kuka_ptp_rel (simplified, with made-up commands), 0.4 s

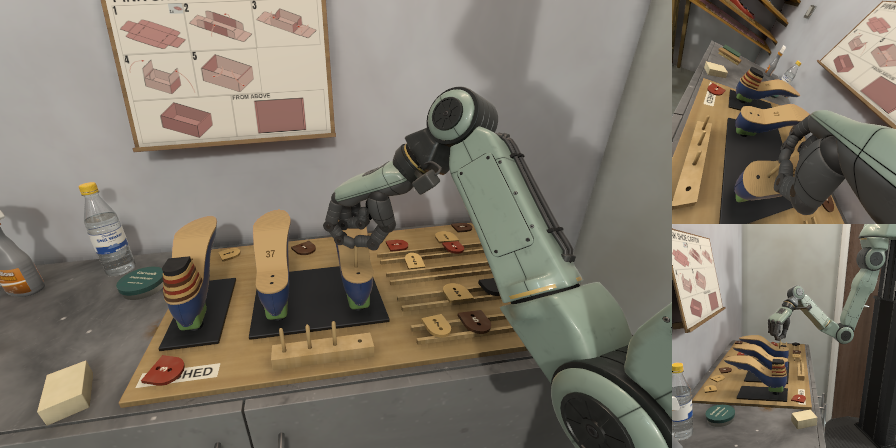R joints 10 10 124 29 -98 -30, 568 30 140, 10 6 -99, 83 55 12, 0, tips 23 50 124, 28 63 130, 8 54 77, -14 51 68. Torso joints 623. Base. Camera 144 282 423, 80 -41 -43, -47 -88 -5

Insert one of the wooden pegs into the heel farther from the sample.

PTP_REL {A1 0.18, A2 2.18, A3 2.48, A4 0.49, A5 -4.02, A6 2.11}
GRIP(1.6)
SET_thumb({thumb_x -1.2, thumb_y -16.5, thumb_z 4.2})
SET_index({index_x -3.3, index_y 18.6, index_z 4.4})
SET_middle({middle_x 0.0, middle_y -1.1, middle_z 9.4})
SET_ring({ring_x 0.0, ring_y -2.8, ring_z 10.9})
